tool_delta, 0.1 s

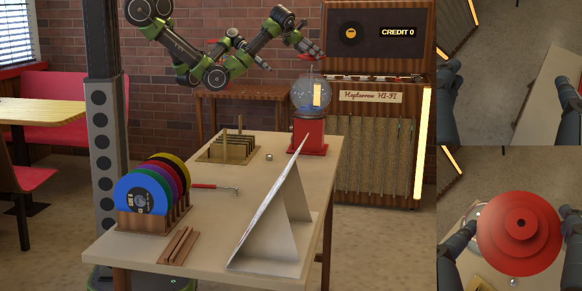R 376 257 2163, 70 69 20, 33 -6 -94, 106, tips 0 -50 145, 12 73 147, -12 74 144. L 242 378 2675, 74 67 8, 11 0 -99, 126, tips 0 74 145, 12 -72 147, -12 -72 147. Base. Camera 690, 0 28 96, 100 2 0

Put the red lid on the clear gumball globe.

R522451521507500492486t500511500i500500500m500486503 L500500500t500500500i500500500m500500500 B500500500
